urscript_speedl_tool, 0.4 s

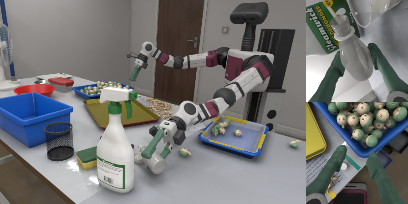R -109 295 1362, -40 91 -14, 17 22 96, 40. L 11 347 542, -54 42 -73, 32 90 28, 40. Camera 402, 2 31 95, 100 -5 0

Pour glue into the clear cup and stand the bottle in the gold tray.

speedl(in_tool([0.000, 0.000, 0.000, 0.00, 0.00, 0.00]), a=5) # right
rq_move(154) # right
speedl(in_tool([0.002, 0.018, 0.009, -0.11, 0.14, -0.28]), a=5) # left
rq_move(176) # left
